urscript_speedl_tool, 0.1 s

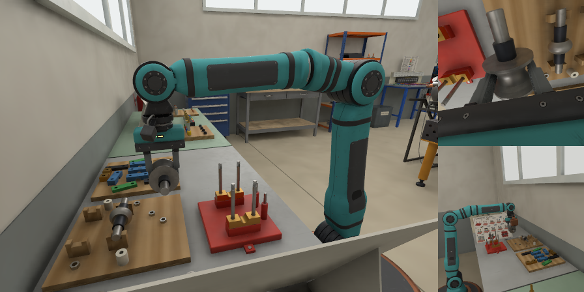R -141 255 505, 0 100 0, -97 0 -25, 50. Base. Camera 1282, 0 34 94, 100 1 0

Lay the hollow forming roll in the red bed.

speedl(in_tool([0.015, -0.241, -0.029, 0.00, 0.00, 0.00]), a=5)
rq_move(161)
set_base([0.000, 0.000, 0.00])
